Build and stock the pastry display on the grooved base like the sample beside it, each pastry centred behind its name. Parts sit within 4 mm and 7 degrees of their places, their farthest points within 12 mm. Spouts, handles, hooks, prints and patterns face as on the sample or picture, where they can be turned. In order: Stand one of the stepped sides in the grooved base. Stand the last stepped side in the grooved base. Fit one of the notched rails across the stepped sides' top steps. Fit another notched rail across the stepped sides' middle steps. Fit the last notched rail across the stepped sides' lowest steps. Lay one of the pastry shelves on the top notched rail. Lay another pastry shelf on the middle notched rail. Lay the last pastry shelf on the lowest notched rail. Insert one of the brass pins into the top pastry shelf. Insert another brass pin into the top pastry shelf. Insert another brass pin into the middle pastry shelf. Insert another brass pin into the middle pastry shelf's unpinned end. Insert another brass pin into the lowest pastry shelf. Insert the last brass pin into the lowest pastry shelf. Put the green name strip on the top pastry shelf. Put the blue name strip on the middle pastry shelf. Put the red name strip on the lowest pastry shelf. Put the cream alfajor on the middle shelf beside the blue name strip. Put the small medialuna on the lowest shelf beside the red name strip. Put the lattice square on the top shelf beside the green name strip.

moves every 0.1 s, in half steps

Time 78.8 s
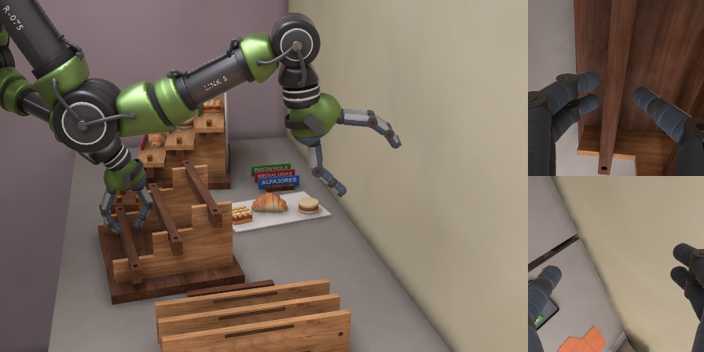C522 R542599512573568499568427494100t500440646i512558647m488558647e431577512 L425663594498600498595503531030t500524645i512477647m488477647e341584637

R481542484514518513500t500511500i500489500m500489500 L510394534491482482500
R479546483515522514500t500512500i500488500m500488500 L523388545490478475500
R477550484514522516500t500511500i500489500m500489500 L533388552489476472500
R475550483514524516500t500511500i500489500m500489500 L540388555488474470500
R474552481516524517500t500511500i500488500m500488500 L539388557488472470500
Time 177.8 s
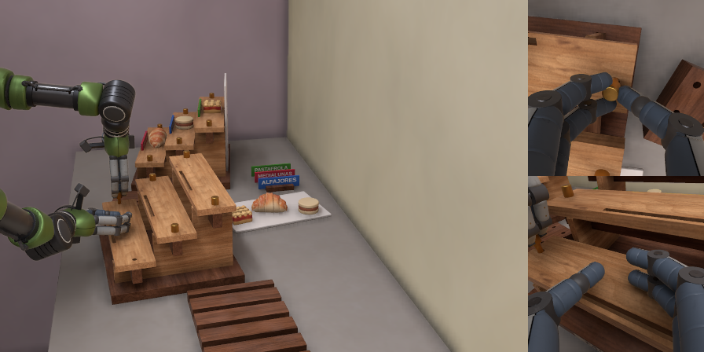C522 R420662595566526571573500432020t500480645i512518647m488518647e379584488 L413659630499599487471512595001t500509644i512488647m488494645e335583621

R499504502 L500528500
L497532501
L497532501
R500500500 L497530501
Lt500480489i500519492m500513494
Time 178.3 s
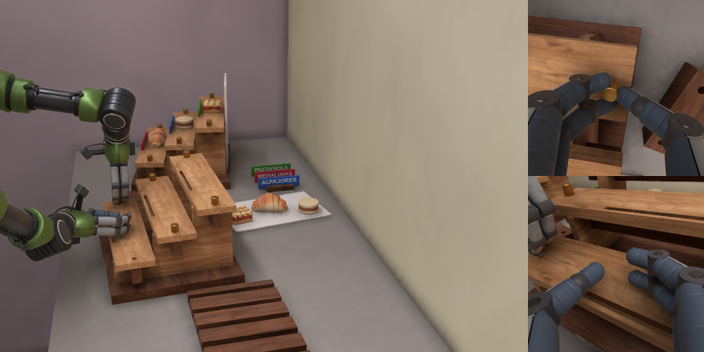C522 R420662595566525571573500432021t500480645i512518647m488518647e380584488 L413663630499599487471512595000t500508644i512487646m488494645e336583620

hold
R502498501 L499508497
R502496501 L499498497
hold
L501498498
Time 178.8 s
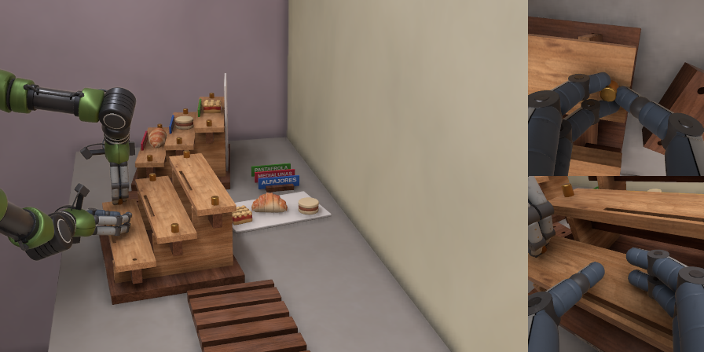C522 R420662596566526571573500432021t500480645i512518647m488518647e379584488 L413663630499599487471512595000t500507643i512486647m488497644e336584620

hold
hold
Lt500510499i500492499m500500498
Lt500507498i500493499
Lt500507497i500493498
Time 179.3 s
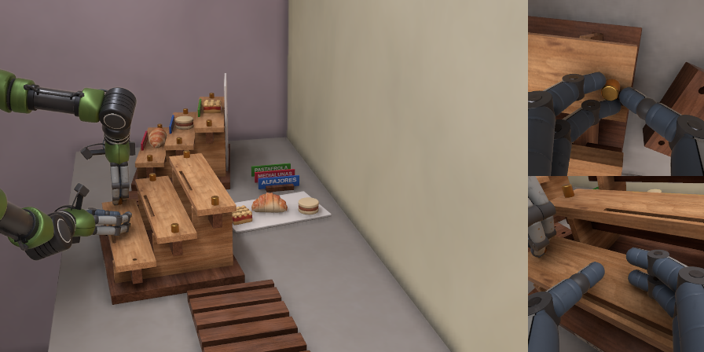C522 R420661595566526571573500432021t500480645i512518647m488518647e379584488 L414663630499599487471512595006t500513641i512481646m488498642e336584621

Lt500511500i500491500m500499499
Lt500508502i500496501m500498500
Lt500504502i500499501m500499501
Lt500500502i500502501m500500503
Lm500502502
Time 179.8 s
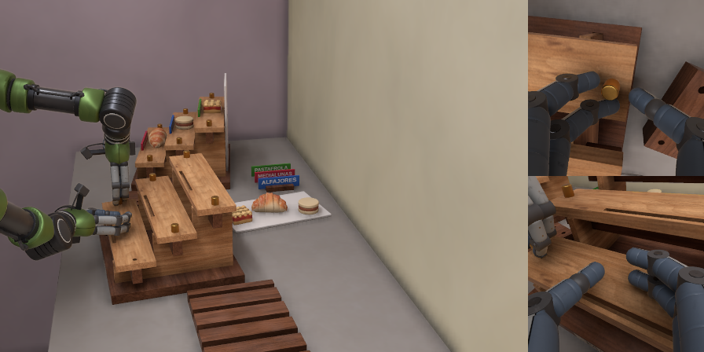C522 R420661595566525571573500432021t500480645i512518647m488518647e379584488 L414663630499599487471512595016t500520643i512477647m488497643e336584621

L498500499m500502502
hold
Lm500501499
Lm500500498
Lm500497498
Lm500495499
Lm500495499
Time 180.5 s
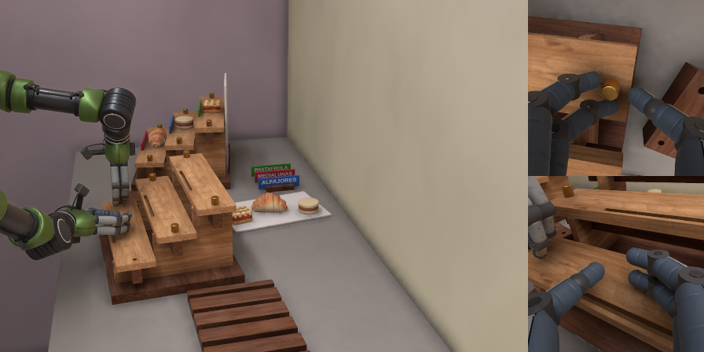C522 R420661595566526571573500432021t500480645i512518647m488518647e379584488 L413663630499599487471512595016t500520644i512478647m488496642e336583621

L498494499m500497500
L498484499m500499501
L498476499m500503502
L498472499m500507500
L500476500m500506500
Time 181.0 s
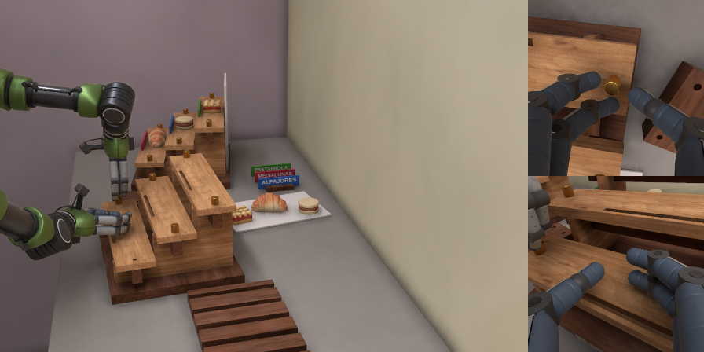C522 R420661595566525571573500432021t500480645i512518647m488518647e379584488 L413659630499599487471512595015t500520644i512478647m488498643e335583621

Lt500502501m500502500
Lt500503501m500499500
L500498500i500499500m500498500
Lt500502501
hold
L499498502t500500501i500501500m500480504
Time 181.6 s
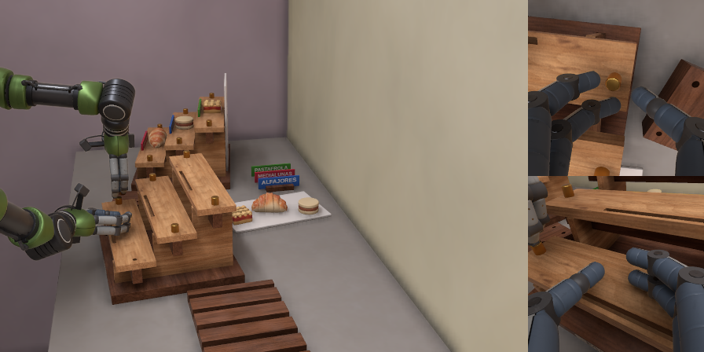C522 R420661595566525571573500432021t500480645i512518647m488518647e379584488 L413658630499599487471512595019t500523645i512477647m488497643e335583621

L496486507500498500500
L492474516500494500500
L480468532502484501500
L470470548504474502500
L468478562505464503500m500499500
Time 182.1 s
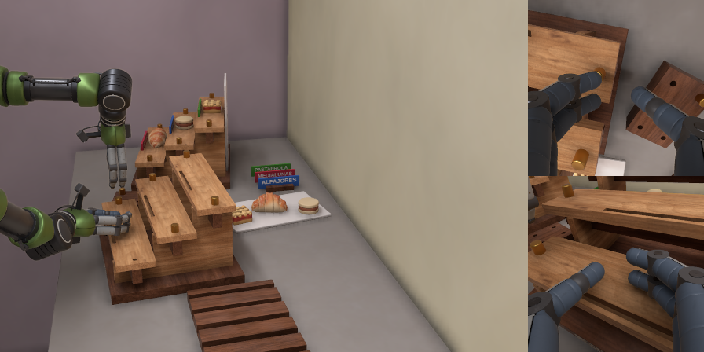C522 R420661595566525571573500432021t500480645i512518647m488518647e379584488 L410653636500599488461511592027t500523646i512478647m488479647e333582618

L473488569506458505500
L486502573506456505500
L498512577506454505500
L502520579505454503500
L500522578506454501500
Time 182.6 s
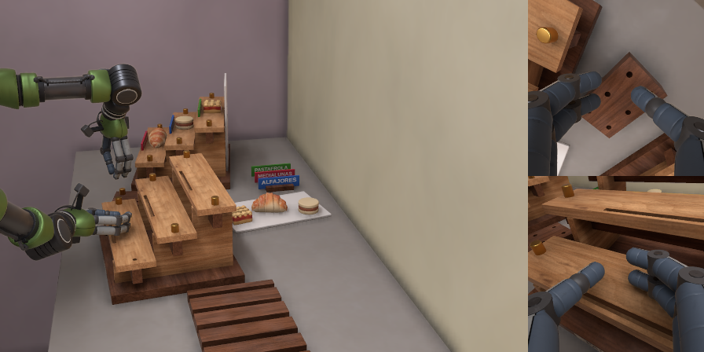C522 R420661595566526571573500432021t500480645i512518647m488518647e379584488 L408654652500600492433507574028t500523646i512478647m488478647e340584611

L494524577507454499500
L489526573508454497500
L490538566508460497500
L492552556508466497500
L496560536504478500500
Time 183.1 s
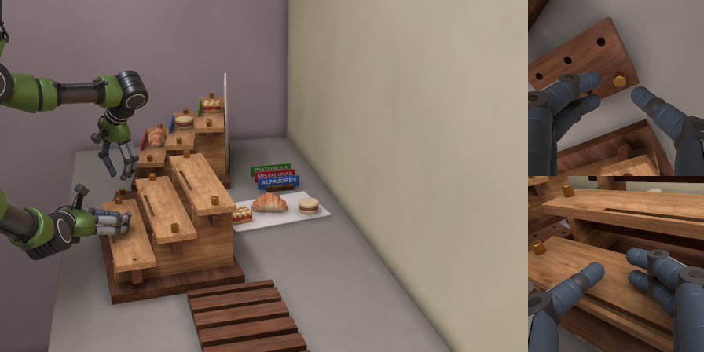C522 R420661595566526571573500432021t500480645i512518647m488518647e379584488 L407663666504600497414505551028t500523646i512478647m488478647e350586611

L498560517
L501552503
L501542498
L499526497
hold
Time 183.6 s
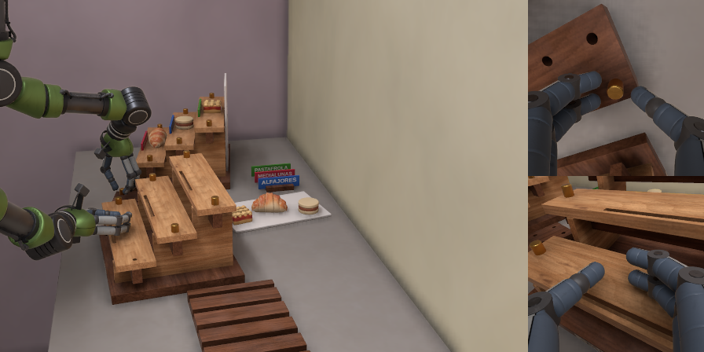C522 R420662595566526571573500432021t500480645i512518647m488518647e379584488 L407672668503600497413504549028t500523646i512478647m488478647e354587613

hold
hold
L499502502501500498500t500495500i500505500m500505500
L496504503i500506500m500506500
Lt500494500i500506500m500506500
Lt500494500i500506500m500506500
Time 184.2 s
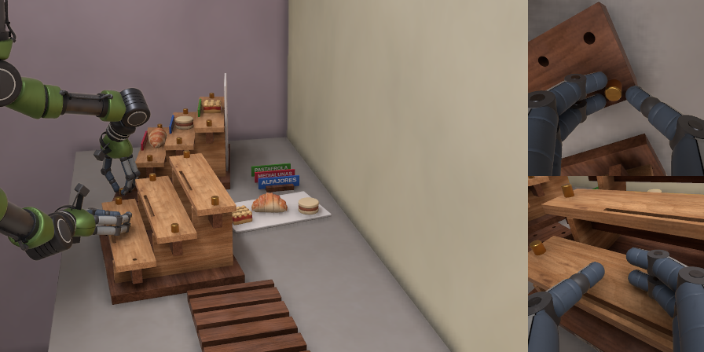C522 R420662595566526571573500432021t500480645i512518647m488518647e379584488 L407673668504600498413505549016t500517646i512484647m488484647e354587613

Lt500495500i500506500m500506500
Lt500494500i500506500m500506500
Lt500494500i500506500m500506500
Lt500500499i500501499m500506499
Lt500495498i500505498m500505498
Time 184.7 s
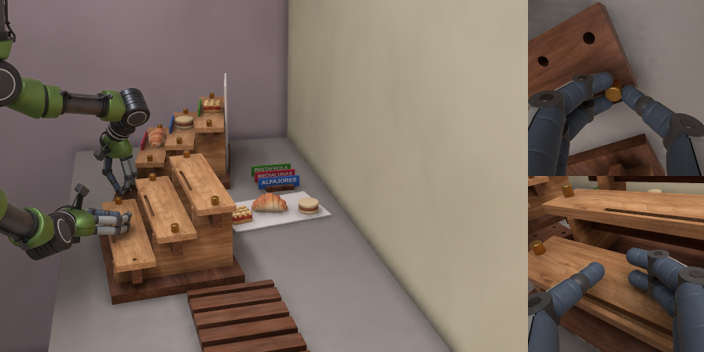C522 R420661595566526571573500432021t500480645i512518647m488518647e379584488 L407673668504600498413505549007t500513646i512489647m488490647e354587613

Lt500486493i500512495m500510495
L500500500t500482491i500513494m500511494
L500498500t500484492
L500484500t500485493i500513494
L498470499t500486494i500514494m500510496
